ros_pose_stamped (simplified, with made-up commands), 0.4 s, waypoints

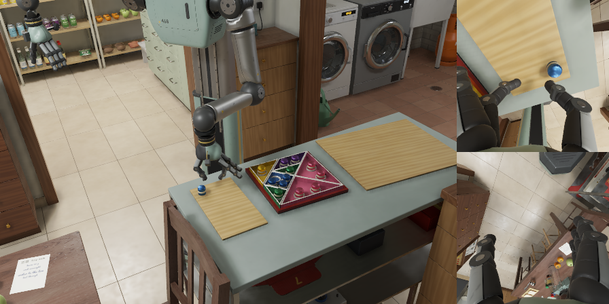R 491 -378 1253, 0 0 -100, 0 100 0, 126, tips 0 -75 145, 23 74 147, 0 74 147, -23 74 147. L 450 317 898, -2 5 -100, 44 -90 -5, 40, tips 0 30 145, 23 -102 130, 0 -28 146, -23 -100 132. Base. Camera 1507 1041 1817, -72 -44 -54, -49 87 -6
right_pose: {position: {x: 0.4906, y: -0.3780, z: 1.2528}, orientation: {x: 0.000, y: -1.000, z: 0.000, w: 0.001}}
right_gripper: {position: 0.1261}
right_thumb: {thumb_x: 0.0000, thumb_y: -0.0753, thumb_z: 0.1451}
right_index: {index_x: 0.0230, index_y: 0.0737, index_z: 0.1467}
right_middle: {middle_x: 0.0000, middle_y: 0.0737, middle_z: 0.1467}
right_ring: {ring_x: -0.0230, ring_y: 0.0737, ring_z: 0.1467}
left_pose: {position: {x: 0.4497, y: 0.3169, z: 0.8983}, orientation: {x: -0.974, y: -0.225, z: 0.006, w: 0.025}}
left_gripper: {position: 0.0403}
left_thumb: {thumb_x: 0.0000, thumb_y: 0.0299, thumb_z: 0.1453}
left_index: {index_x: 0.0230, index_y: -0.1016, index_z: 0.1301}
left_middle: {middle_x: 0.0000, middle_y: -0.0281, middle_z: 0.1464}
left_ring: {ring_x: -0.0230, ring_y: -0.0997, ring_z: 0.1318}
base: {forward: 0.0000, left: 0.0000, turn_left: 0.000}

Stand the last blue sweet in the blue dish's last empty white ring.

right_pose: {position: {x: 0.4907, y: -0.3786, z: 1.2525}, orientation: {x: 0.000, y: -1.000, z: -0.001, w: 0.001}}
right_middle: {middle_x: 0.0000, middle_y: 0.0736, middle_z: 0.1468}
right_ring: {ring_x: -0.0230, ring_y: 0.0736, ring_z: 0.1468}
left_pose: {position: {x: 0.4806, y: 0.2839, z: 0.8878}, orientation: {x: -0.978, y: -0.208, z: 0.003, w: 0.024}}
left_gripper: {position: 0.0407}
left_thumb: {thumb_x: 0.0000, thumb_y: 0.0308, thumb_z: 0.1452}
left_index: {index_x: 0.0230, index_y: -0.1029, index_z: 0.1295}
left_middle: {middle_x: 0.0000, middle_y: -0.0282, middle_z: 0.1463}
left_ring: {ring_x: -0.0230, ring_y: -0.1031, ring_z: 0.1284}
base: {forward: 0.0001, left: -0.0002, turn_left: 0.000}
